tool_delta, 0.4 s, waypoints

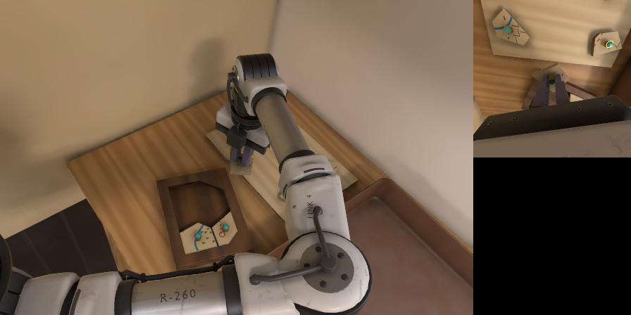R 74 641 515, 1 100 1, 84 0 -54, 13. Base. Camera 1530, 8 78 62, 99 -10 0

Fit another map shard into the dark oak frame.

R425451501500499582487
